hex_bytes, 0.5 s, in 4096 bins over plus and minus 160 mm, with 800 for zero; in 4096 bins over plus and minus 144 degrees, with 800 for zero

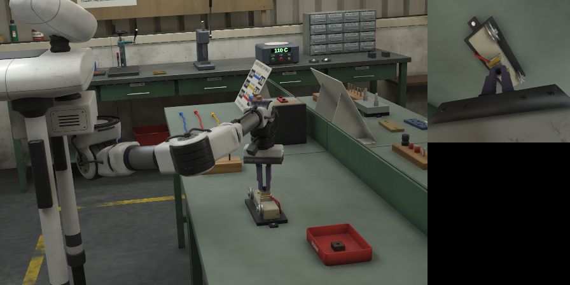R 118 589 1627, 0 100 -1, -97 0 22, 12. Base. Camera 675, -1 27 96, 100 5 0

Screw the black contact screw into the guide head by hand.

8047FE8027FE800B86EF7800800800
